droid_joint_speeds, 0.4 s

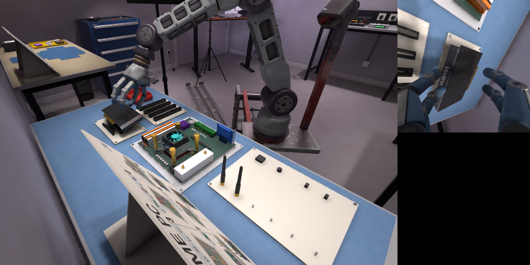R joints 80 19 98 33 41 -83, 519 -610 92, 43 -35 -83, 83 -21 52, 78, tips 18 -50 147, 18 45 147, -18 45 147, -18 -45 147. Torso joints 191. Base. Camera 1157 -263 439, -81 -9 -59, -11 99 -1

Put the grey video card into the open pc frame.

[0.16, -0.14, 0.66, 1.83, -0.28, -1.12, 0.47, 0.000, 0.006, 0.000, 0.000, -0.018, -0.001, 0.000, -0.017, -0.001, 0.000, 0.017, -0.001, 0.000, 0.000, 0.000, 0.000]
